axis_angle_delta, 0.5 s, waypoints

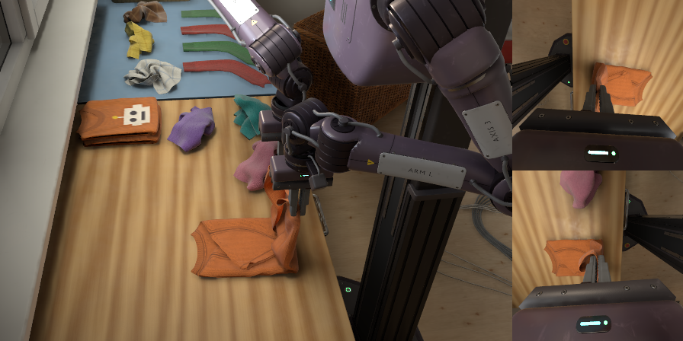R 197 -39 941, 0 0 -100, -100 2 0, 3. L 200 108 941, 0 0 -100, 100 -1 0, 7. Base. Camera 424 882 1717, -13 -75 -65, -99 15 3

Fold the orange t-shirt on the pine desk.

right position: 4.5 0.0 -0.3; rotation: 0.33 -0.87 -0.36 0.2; gripper: 0.0
left position: 4.6 -0.1 -0.3; rotation: -0.92 -0.39 -0.12 0.3; gripper: 0.8
base: 0.0 0.0 -0.1
